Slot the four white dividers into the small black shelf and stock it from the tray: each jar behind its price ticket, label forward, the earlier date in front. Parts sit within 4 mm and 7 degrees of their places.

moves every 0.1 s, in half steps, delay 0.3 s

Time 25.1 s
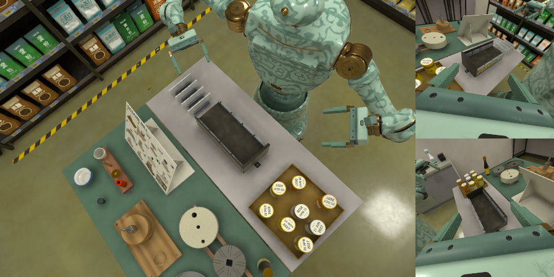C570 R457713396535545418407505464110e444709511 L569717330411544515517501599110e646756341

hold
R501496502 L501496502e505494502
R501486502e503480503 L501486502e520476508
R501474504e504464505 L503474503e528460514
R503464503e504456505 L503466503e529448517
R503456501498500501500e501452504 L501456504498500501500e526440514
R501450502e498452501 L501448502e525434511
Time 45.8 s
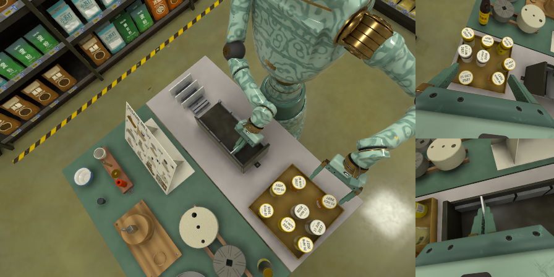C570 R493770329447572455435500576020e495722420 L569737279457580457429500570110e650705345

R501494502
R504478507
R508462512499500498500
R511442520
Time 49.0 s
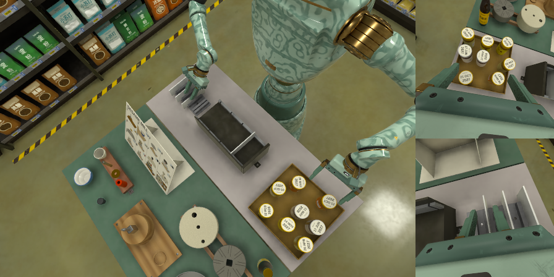C570 R438776399449574456435500576036e457717492 L569737279457580457429500570110e650705345

R492524494
R495512498
hold
hold
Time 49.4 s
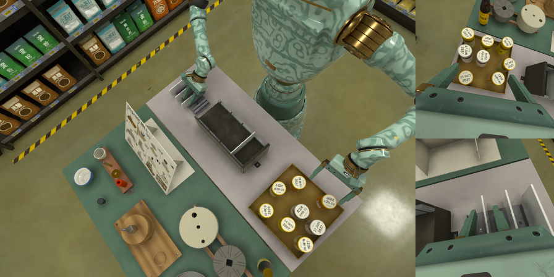C570 R435783397449574456435500576036e458719489 L569737279457580457429500570110e650705345

hold
R500498500500500500464
hold
hold
hold
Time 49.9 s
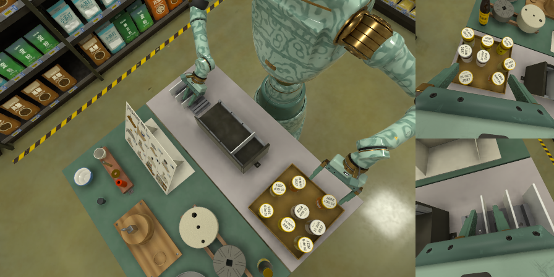C570 R435783397449574456435500576035e458719489 L569737279457580457429500570110e650705345

R501490502
R501474502
R503454501
R506432504
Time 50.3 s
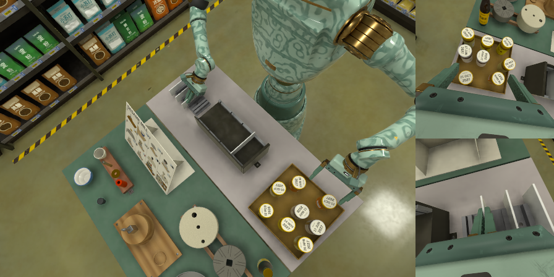C570 R435783397449574456435500576003e458719489 L569737279457580457429500570110e650705345

R514418504
R526414495e483480499
R542430473
R554460448
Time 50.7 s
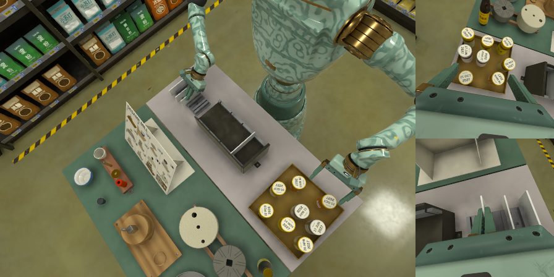C570 R436771397449574456435500576003e455715492 L569737279457580457429500570110e650705345

R562484428
R564496421
R565500423
R565502423
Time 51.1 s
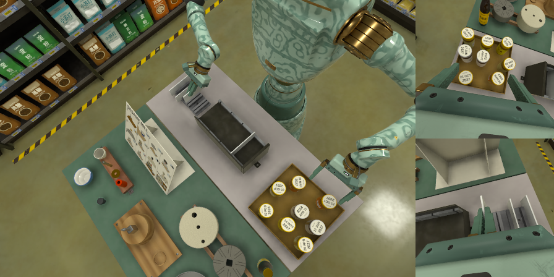C570 R447759387449574456435500576003e456719481 L569737279457580457429500570110e651705345

R565502423
R563500424
R563500424
R563502424
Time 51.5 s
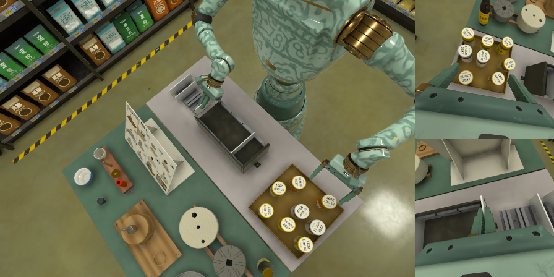C570 R460759372449574456435500576003e465727461 L569737279457580457429500570110e650705345

R560502429
R553500438
R542500450
R531500462
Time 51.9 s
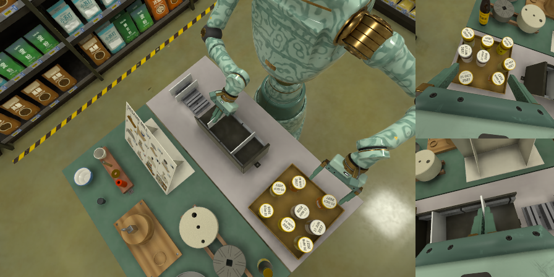C570 R473760355449574456435500576003e475729443 L569737279457580457429500570110e651705345

R519500476
R510500492
hold
hold
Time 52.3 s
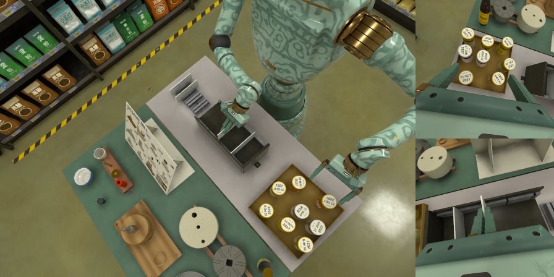C570 R482760345449574456435500576003e482727434 L569737279457580457429500570110e650705345

hold
R494500496
R489504493
R492512494
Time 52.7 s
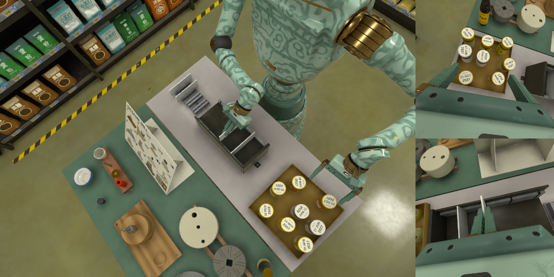C570 R483760344449574456435500576003e482728434 L569737279457580457429500570110e651705345

R496520499
R498524501
R498526501
R498526501
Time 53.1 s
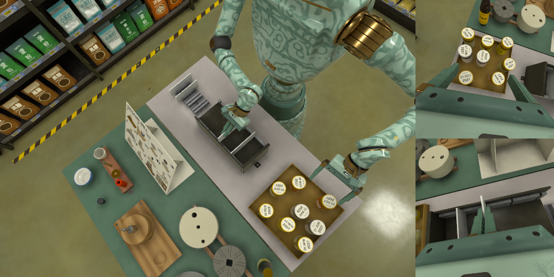C570 R481762343449574456435500576003e481727433 L569737279457580457429500570110e651705345

R498528501
R498528501
R498526501
R500516500
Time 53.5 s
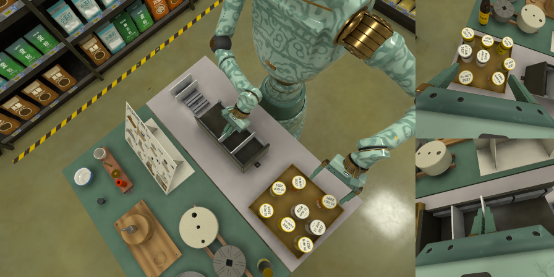C570 R481768343449574456435500576003e481727434 L570737279457580457429500570110e651705345

hold
hold
R498508501
R498504501
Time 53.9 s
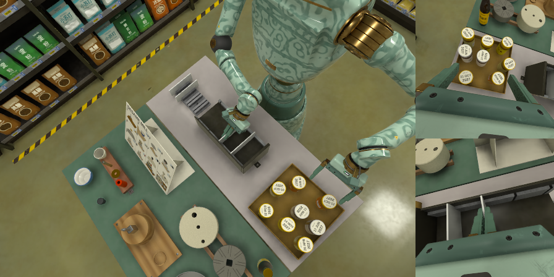C570 R481770343449574456435500576003e482727434 L570737279457580457429500570110e650705345

R500502500
hold
hold
R500500500
hold
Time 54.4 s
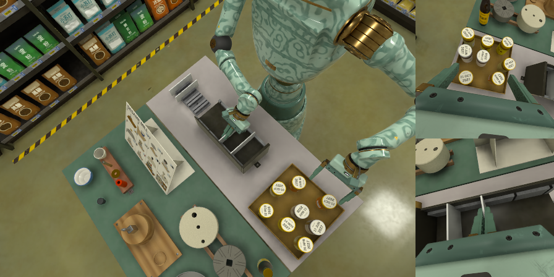C570 R481770343449574456435500576003e482728434 L570737279457580457429500570110e651705345

hold
hold
R500500500500500500533
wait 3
R501490502
R506472506
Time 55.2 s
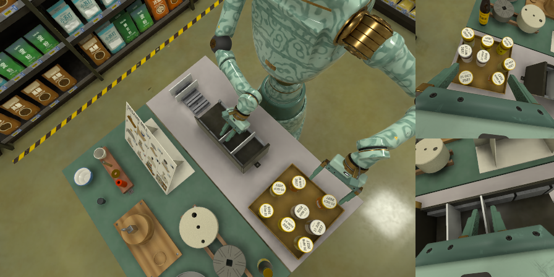C570 R481770343449574456435500576036e482728434 L569737279457580457429500570110e651705345

R509454514499500498500
R507436525
R493440541
R463472559
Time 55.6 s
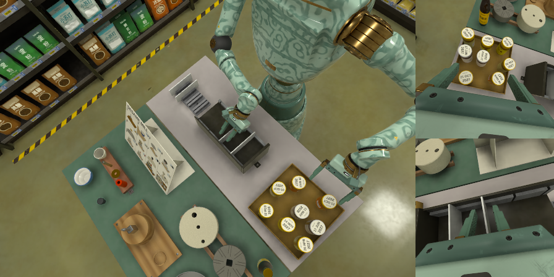C570 R482766344449574456435500576036e481728435 L569737279457580457429500570110e651705345

R440502573
R432514580502502499500
R432516580
R432518578502500499500
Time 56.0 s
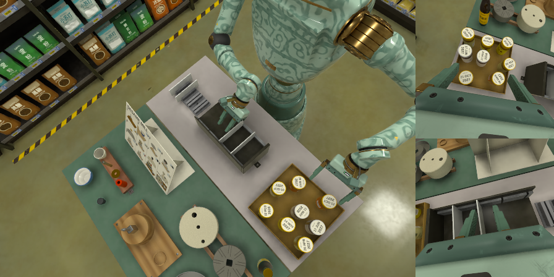C570 R477757355449574455435501576036e475730446 L570737279457580457429500570110e650705345

R432518578
R432520578
R434522578
R434524580
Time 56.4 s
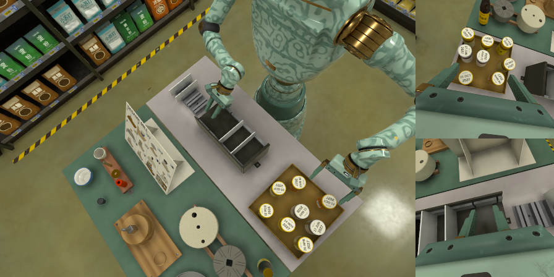C570 R462761372450575456435501576036e464728466 L570737279457580457429500570110e651705345

R436524579
R435526577502500499500
R436526573
R442522566
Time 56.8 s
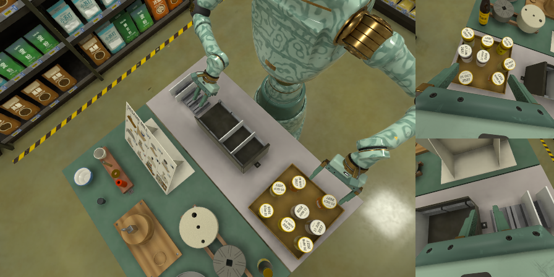C570 R448766389450575456435501576036e457719485 L569737279457580457429500570110e651705345

R452518557
R464514544
R476510529
R490504514
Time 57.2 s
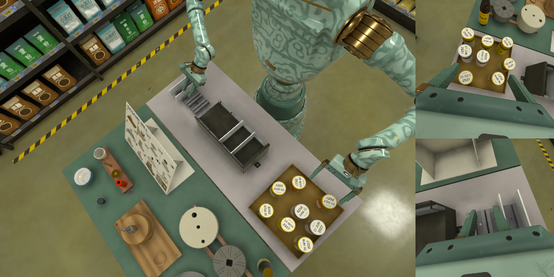C570 R434771405450575457435500576036e454710499 L569737279457580457429500570110e651705345

R499500503
hold
hold
R494512496
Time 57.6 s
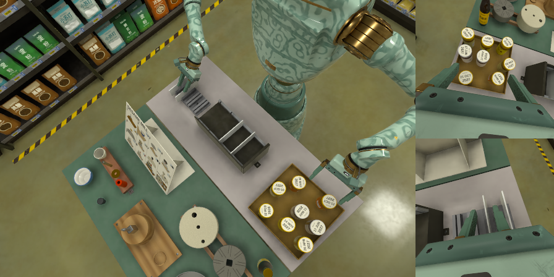C570 R430773410450575457435500576036e454708502 L569737279457580457429500570110e651705345

R491526492
R488534489
R488536489
R490532489500498500500
R494524494
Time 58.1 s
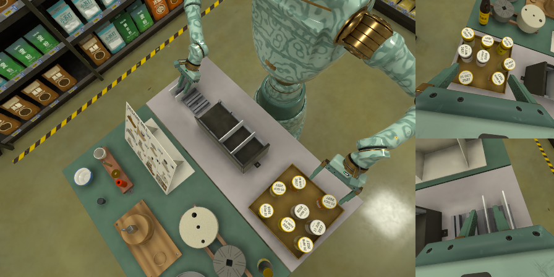C570 R429777409450575457435500576036e455711499 L569737279457580457429500570110e651705345

R497512497
hold
hold
hold
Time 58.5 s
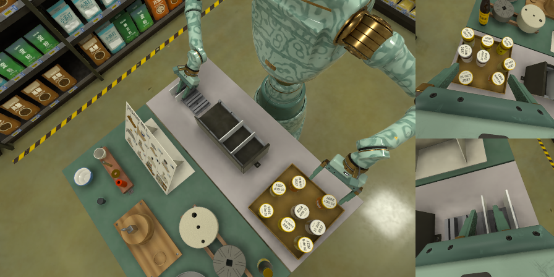C570 R427783407451575457434500576036e455713496 L569737279457580457429500570110e651705345

R500498500500500500464
hold
hold
hold
R500490500
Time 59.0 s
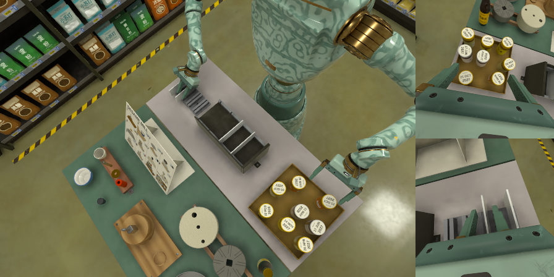C570 R427783406450575457434500576003e455713496 L569737279457580457429500570110e651705345

R500474500
R504452499
R514432497
R526422491
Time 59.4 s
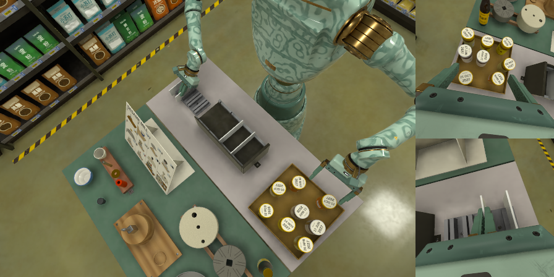C570 R426781406450575457435500576003e454712497 L569737279457580457429500570110e651705345

R537420479
R550436460
R560460439
R563480426500502500500
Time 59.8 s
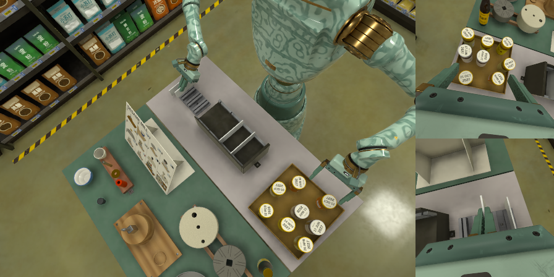C570 R432765404451575457434500575003e452708498 L569737279457580457429500570110e651705345

R564494421
R564500421
R564502421
R564502421
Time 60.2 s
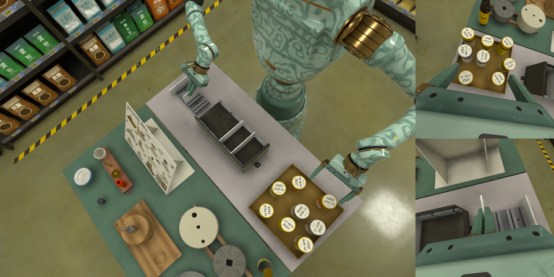C570 R445759389450575457435500576003e454717483 L569737279457580457429500570110e650705345

R564502421
R560500427
R553500438
R544500449
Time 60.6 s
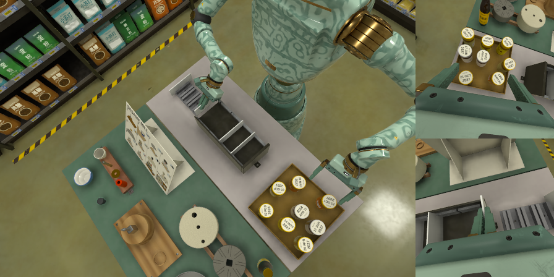C570 R459760372450575457435500576003e462725463 L569737279457580457429500570110e650705345

R533500461
R521500474
hold
hold
